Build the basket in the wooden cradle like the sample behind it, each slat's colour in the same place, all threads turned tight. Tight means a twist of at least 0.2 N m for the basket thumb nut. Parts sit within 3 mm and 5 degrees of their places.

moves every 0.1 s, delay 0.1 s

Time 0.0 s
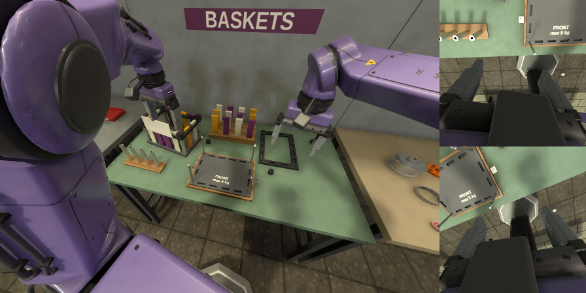C545 R553579327500600500589500455094e587526250 L455576355500600500589500455094e469508273

hold
R500497500 L500497500
R500491500e500491500 L500491500e500491500
R500482500e500482500 L500482500e500482500
R500473499e500474500 L500473500e500474500
R500467499e499471499 L500467499e499472499
R500468499e499471499 L500468499e499472499
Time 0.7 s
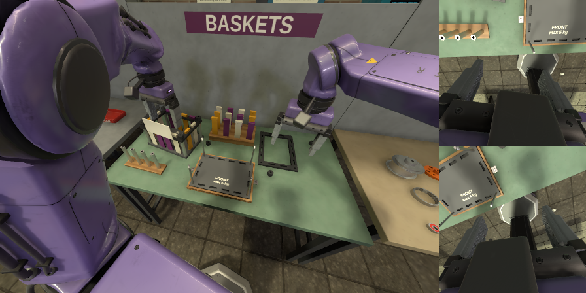C545 R553578327500600500589500455094e587524250 L455576355500600500589500455094e469507273

R500470500e499472500 L500470500e499472500
R500473500e500473500 L500473500e500473500
R500474501e500473500 L500474500e500473500
R500476500e501474501 L500476500e501473500
R500482500e502477501 L500482500e502476501
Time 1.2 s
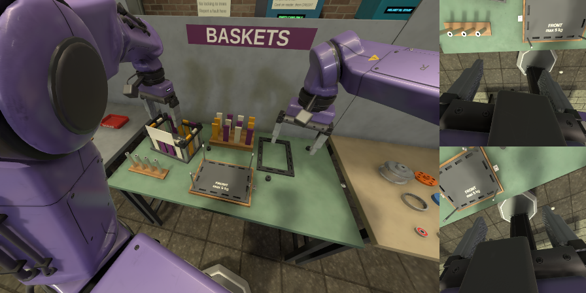C545 R553577327500600500589500455094e586524250 L455575355500600500589500455094e469507273

hold
hold
L500499500
hold
hold
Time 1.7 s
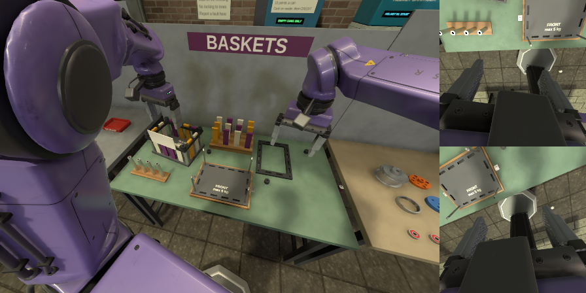C545 R553579327500600500589500455094e587526250 L455577355500600500589500455094e469508273

hold
R507508492500502500500
R514518484500504500500
R524530474500507500500
R530538467500510500500
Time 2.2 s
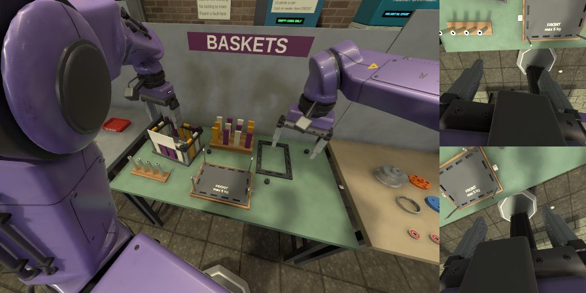C545 R556582324500600500588500453094e592526247 L455576355500600500589500455094e469508273

R533542463500513500500
R533544462500514500500
R533544462500514500500
R533544462500514500500
R533544462499514500500e529514467
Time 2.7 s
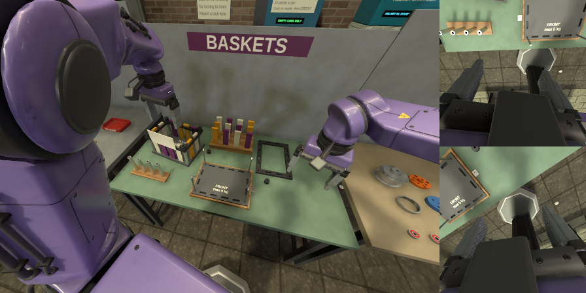C545 R569600310500600501578500438094e608531234 L455576355500600500589500455094e469508273

R533543463499513500500e526515468
R529538468499510500500e521514472
R522530474500506500500e517512477
R513518484500503500500
hold
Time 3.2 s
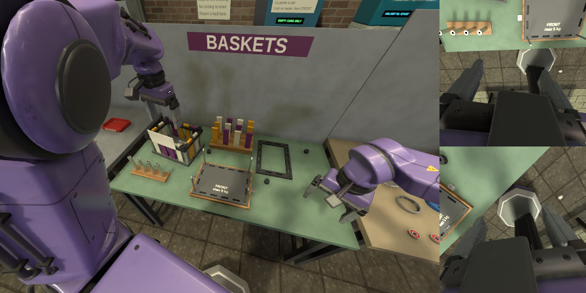C545 R581616296500600500568500427094e616537223 L455576355500600500589500455094e469508274

hold
hold
R500500500
hold
L497507501500501500460
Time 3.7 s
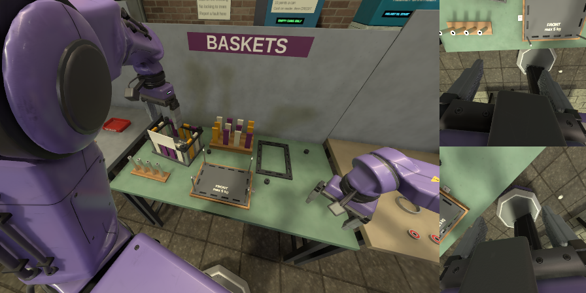C545 R582617295500600500567500426094e617537222 L455577355500600500589500455094e469508273

L490519503500504500460
L482535506500509500460
L475548509500516500478
L471556510500521500500
L469560510500524500500e479505533
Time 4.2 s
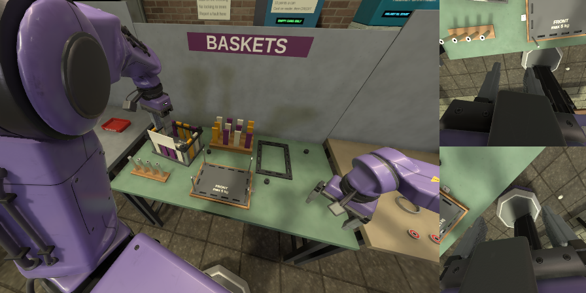C545 R582617295500600500567500426094e617537222 L448591358500600500582500442040e465508280

R500500500 L468561510501525500500
L468561510501525500500
L468561510501525500500
L468562510501525501500
L468562511501525501500
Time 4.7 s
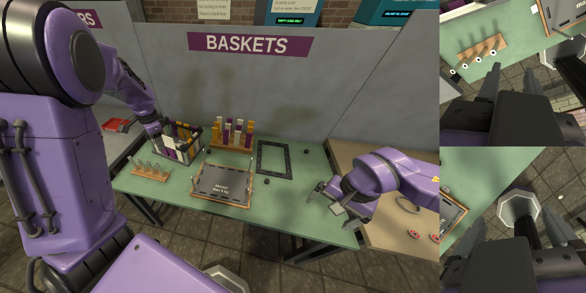C545 R582617295500600500567500426094e617537222 L435616362501600500557499418040e453512296

L468561511501524501500
L471557510501521500500e471526537
L475549509501515500500e476525532
L481536506501509500500
hold
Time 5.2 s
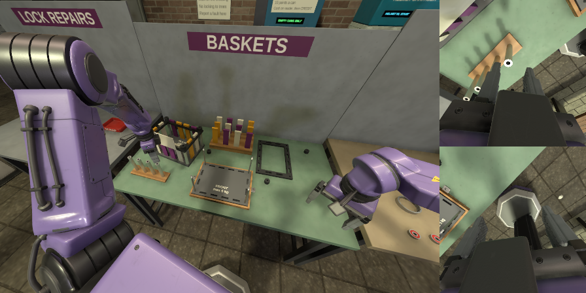C545 R582617295500600500567500426094e617537222 L424638366501600500533500405040e441522310

hold
L499501500
L500500500500500501500
L500500500
hold
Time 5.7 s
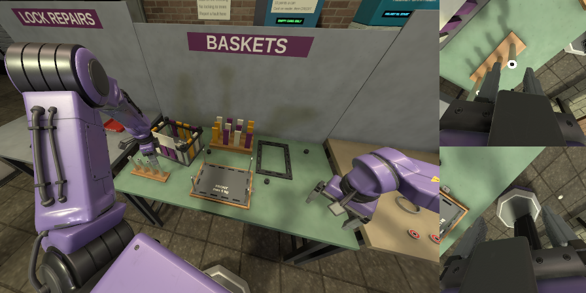C545 R582617295500600500567500426094e617537223 L423640366500600500531500405040e440524312

L500501500
L499508500
L499516500
L499526500
L499531500
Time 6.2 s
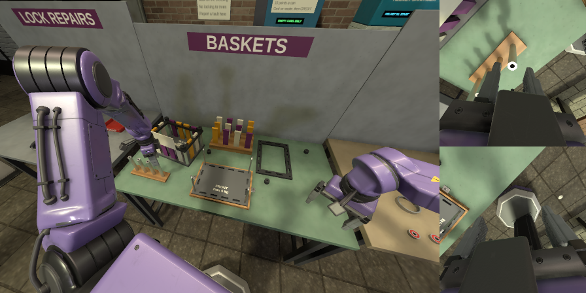C545 R582617295500600500567500426094e617537223 L422644366500600500532500405040e440526314

L500530500
L500524500
L500514500
hold
hold
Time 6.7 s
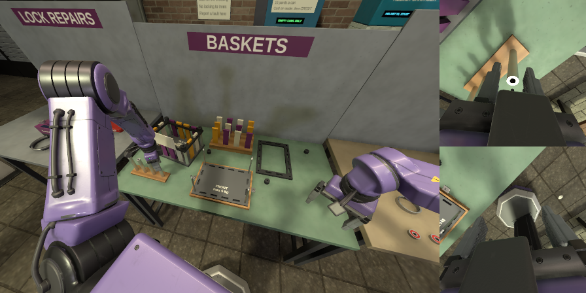C545 R582617295500600500567500426094e617537222 L422653366500600500532500405040e438531318

L500500499
L500500499500500500460
hold
hold
hold
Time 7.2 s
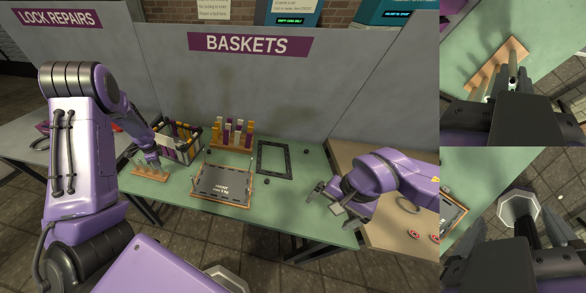C545 R582617295500600500567500426094e617537222 L422653366500600500532500405016e438531318

L500497500
L500485500
L500471500
L503456500
L508449500
L523450500
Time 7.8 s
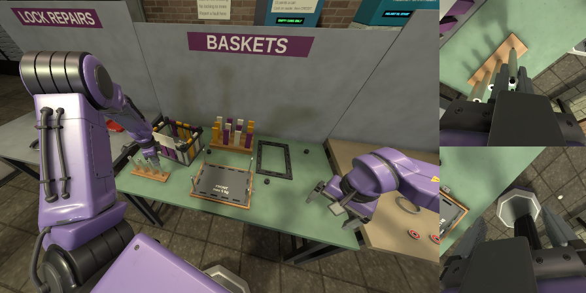C545 R582617295500600500567500426094e617537222 L423644366500600500531500405016e439526314

L540455501e530478476
L556464501e537483479
L564471502e539488482
L568477502e537492484
L569480501e535495486
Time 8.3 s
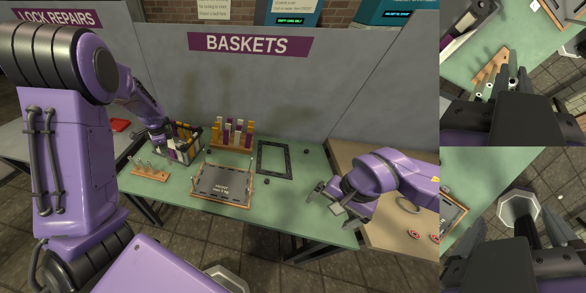C545 R582617295500600500567500426094e616537222 L441627367499600500532501405016e451517305

L570481501e534497486
L570482501e533499487
L570482502e532502488
L570482502
L571482502
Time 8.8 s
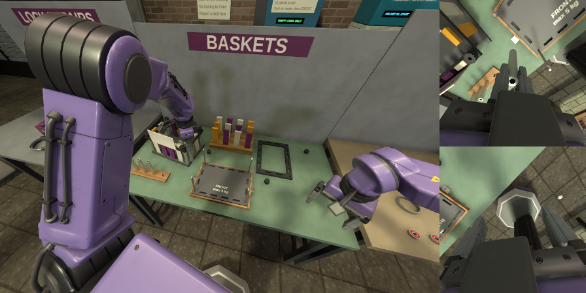C545 R582617295500600500567500426094e617537222 L473618367499600500532500405016e468517298

L570482502
L570483502
L570483502
L570482501e519511502
L570482501e513512508
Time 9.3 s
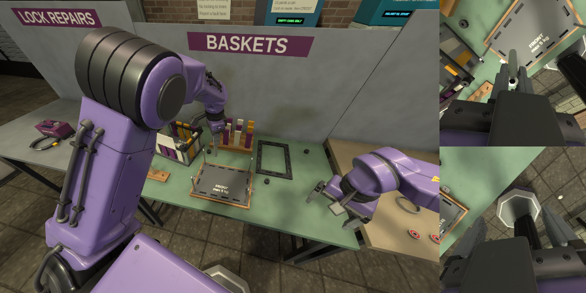C545 R582617295500600500567500426094e617537222 L502611368499600500532500405016e479520296

L570482502e511514512
L569483502e512518516
L569485502e516523518
L566489502e517527520
L555496501e515527519
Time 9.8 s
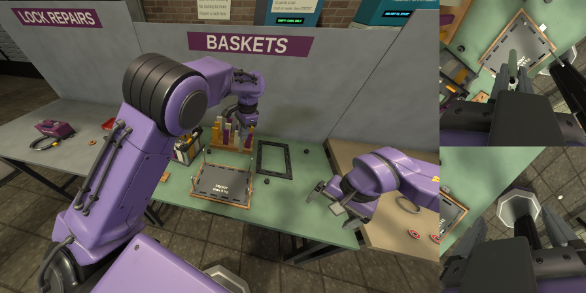C545 R582617295500600500567500426094e617537222 L531605369499600500532500405016e485528302

L540503501e512523515
L523505501
hold
hold
L500500499
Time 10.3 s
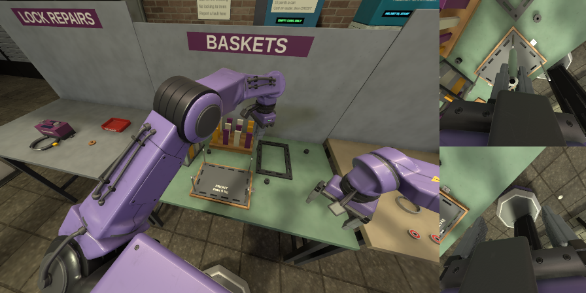C545 R582617295500600500567500426094e617537222 L541606369500600500532500405016e488535306

hold
hold
L499510500
L499520500
L499527500
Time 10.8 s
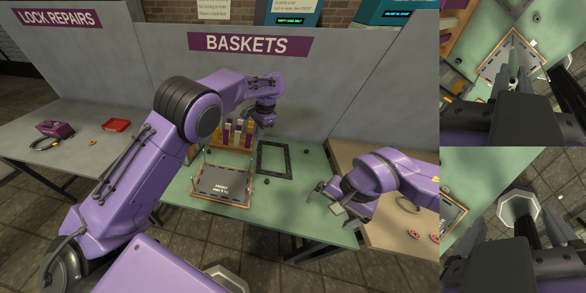C545 R582617295500600500567500426094e617537222 L541608369500600500532500405016e488535306

L500527501
L500525500
L500525500e498507508
L499532500
L499542500
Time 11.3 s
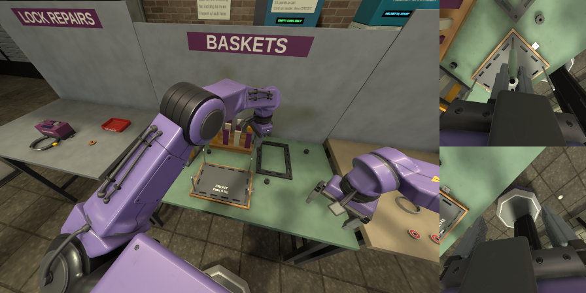C545 R582617295500600500567500426094e616537223 L541620369500600500532500405016e489538309

L500553500
L500559500
L500559499
L500554499
L500543499
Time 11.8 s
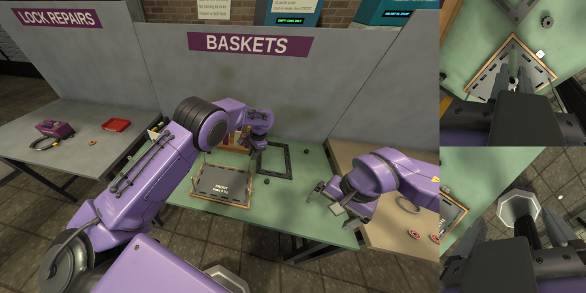C545 R582617295500600500567500426094e616537222 L541643369500600500532500405016e492549313

L500532500
L500518500
hold
hold
hold
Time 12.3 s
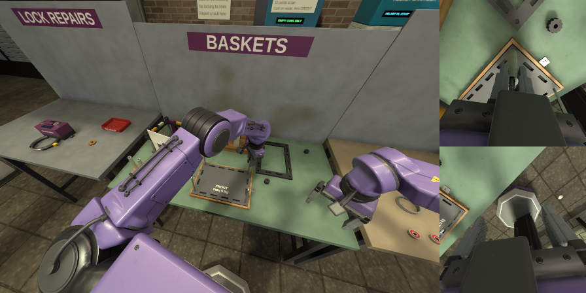C545 R582617295500600500567500426094e617537222 L541651369500600500532500405016e493553315

L500500500500500500515
hold
hold
hold
L499499499
L499492499
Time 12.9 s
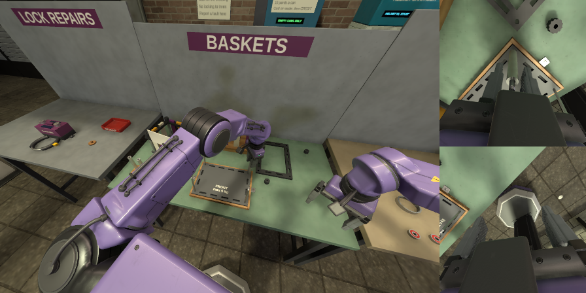C545 R582617295500600500567500426094e617537222 L541651369500600500532500405031e493553315

L500483500
L500471500
L500465500
L500466500
L500472500
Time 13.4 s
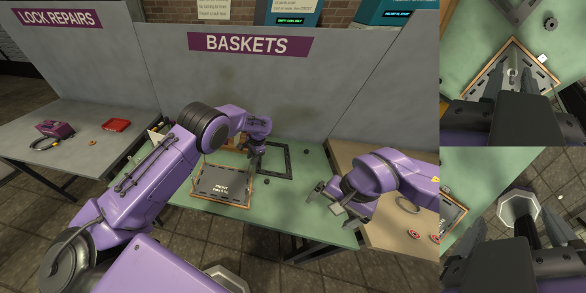C545 R582617295500600500567500426094e617537222 L541642369500600500532500405031e491547313

L500482500
hold
hold
hold
L492489500500500500508
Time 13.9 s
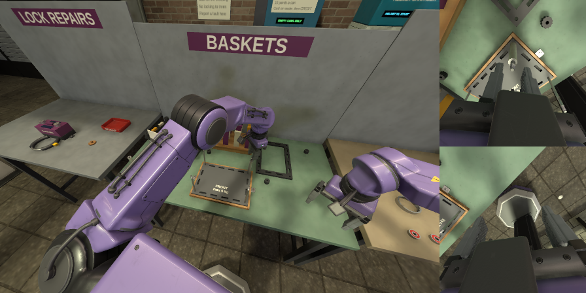C545 R582617295500600500567500426094e617537222 L541636369500600500532500405031e491545312

L482480501
L464478502
L448484502
L436493503
L431498503
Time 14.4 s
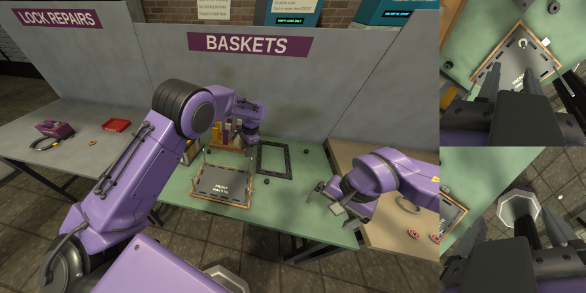C545 R582617295500600500567500426094e616537223 L529630370500600501532501405039e485537311

L430502503
L430503503
L430504503e466484500
L430504503
L430504503
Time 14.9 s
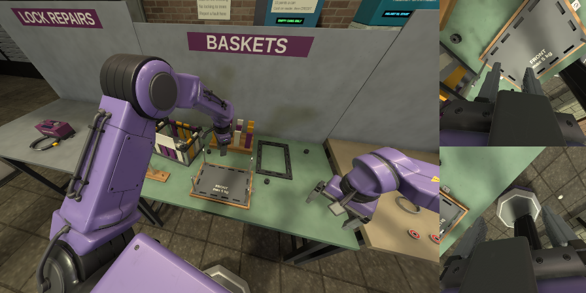C545 R582617295500600500567500426094e617537222 L497631372500600500531500405039e467526311

L431503503
L431503503
L431503503
L430504503
L430504503
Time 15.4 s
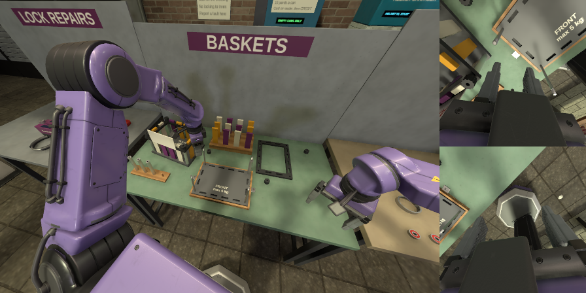C545 R582617295500600500567500426094e617537222 L469632373501600500531500405039e451523311

L430504503
L430503503
L431503503
L431503503
L431504503
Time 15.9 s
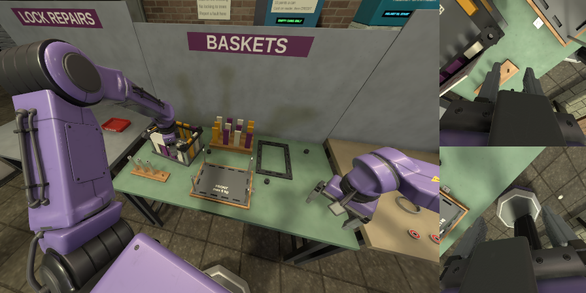C545 R582617295500600500567500426094e617537222 L443633374501600500531500405039e437523311

L430504503
L430504503
L430503503
L430503503
L431504503
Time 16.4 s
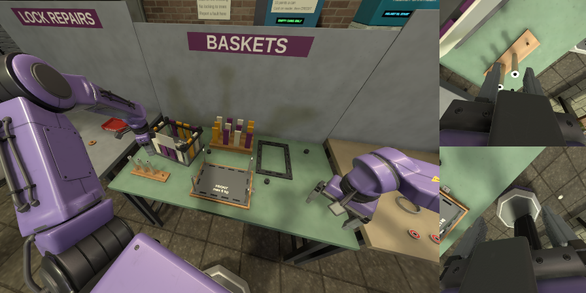C545 R582617295500600500567500426094e617537222 L411635376501600500531500405039e419529310

L431505503
L433507503
L443511502
L457515502
L475512501
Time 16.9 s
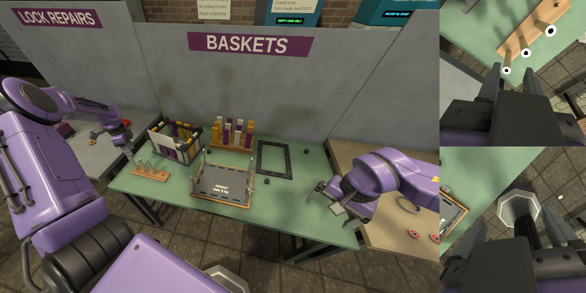C545 R582617295500600500567500426094e617537222 L386638377501600500532500405039e408538310

hold
L497502500
hold
hold
hold
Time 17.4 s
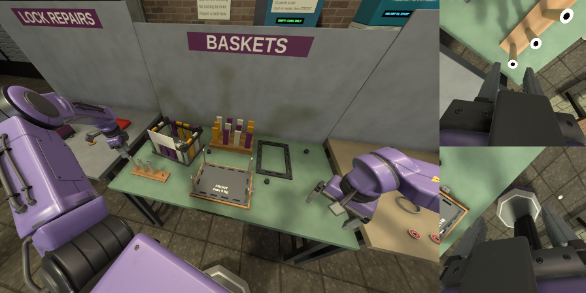C545 R582617295500600500567500426094e616537222 L382640377500600500531500405039e406540310

L500507500
L500516500
L501525500
L500530500
L500529499
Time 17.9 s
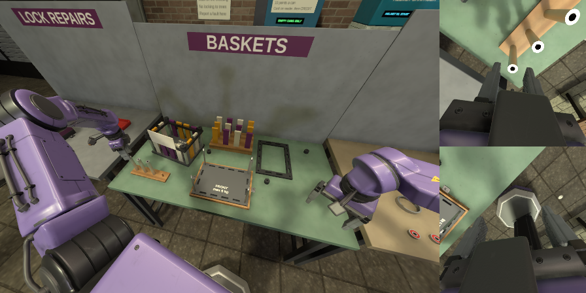C545 R582617295500600500567500426094e617537222 L383646377500600500532500405039e406543312

L500524499
L500514500
hold
hold
hold
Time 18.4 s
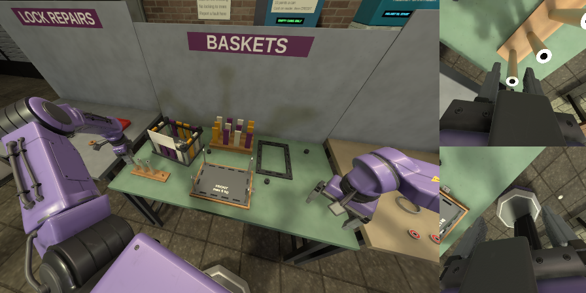C545 R582617295500600500567500426094e617537222 L383653377500600500532500405039e405548314

L500500500500500500460
hold
hold
hold
L500498500
L500486500
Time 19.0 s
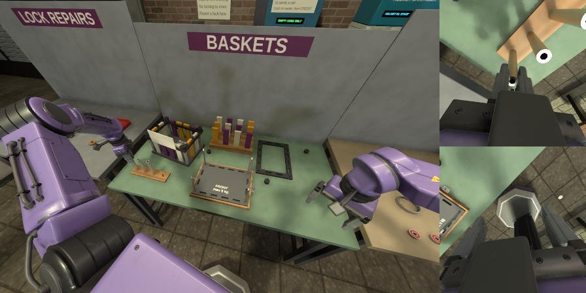C545 R582617295500600500567500426094e617537222 L383653377500600500532500405016e405548314

L500472500
L500454500
L502443499
L506436499e516466486
L512434500e525464489
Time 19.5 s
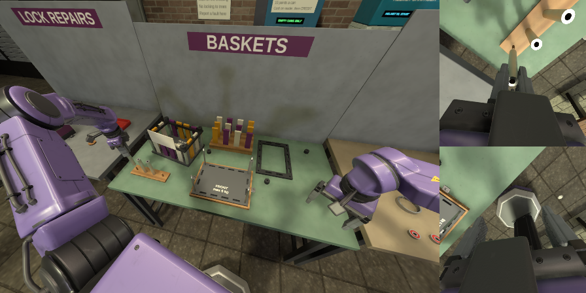C545 R582617295500600500567500426094e617537222 L383636377500600501531501405016e407538309

L523438502e535464493
L535443503e537466493
L547452504
L555460504
L561469504
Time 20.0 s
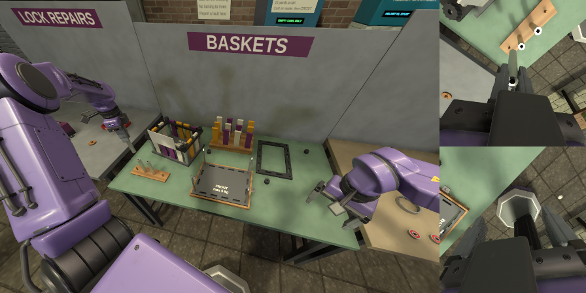C545 R582617295500600500567500426094e616537222 L397613379500600501532501405016e421524305

L564476504
L567482505
L568484505
L568485505
L567485504
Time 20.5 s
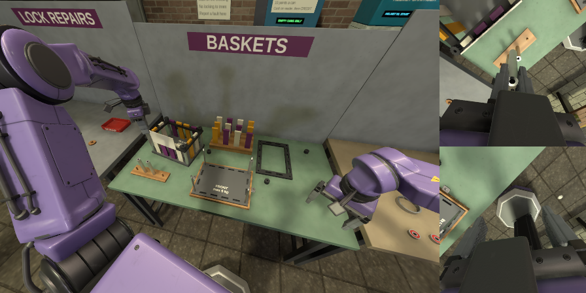C545 R582617295500600500567500426094e617537222 L424605380500600500532500405016e435518303

L567485504
L567485504
L567486505
L567486505
L568488505
